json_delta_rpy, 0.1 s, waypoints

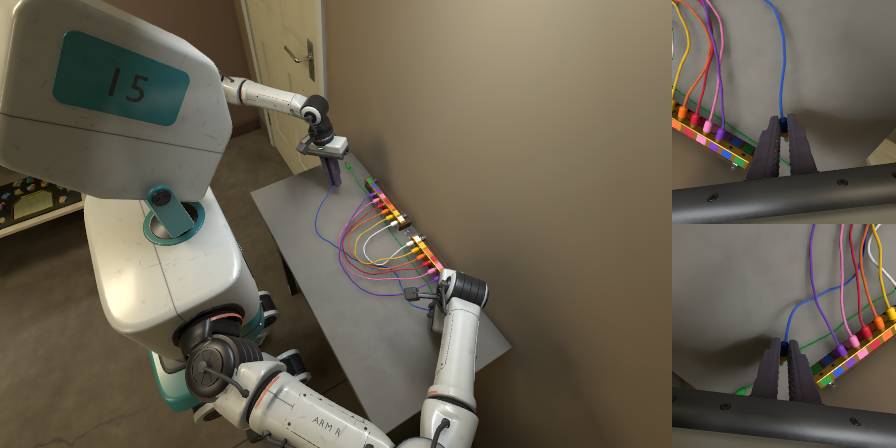R 497 -292 883, 16 16 -97, 69 69 23, 11. L 503 201 882, 12 -19 -97, -54 81 -23, 11. Base. Camera 140 -423 1693, 29 49 -82, 86 -51 0

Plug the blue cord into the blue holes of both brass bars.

{"right": {"position": {"x": 23.0, "y": 23.8, "z": -4.5}, "rotation": {"roll": 5.6, "pitch": -5.4, "yaw": 27.3}, "grip": 0.00}, "left": {"position": {"x": 27.4, "y": -35.5, "z": -4.7}, "rotation": {"roll": -6.8, "pitch": -4.4, "yaw": -22.7}, "grip": 0.00}, "base": {"forward": 0.4, "left": 0.1, "turn_left": 0.1}}
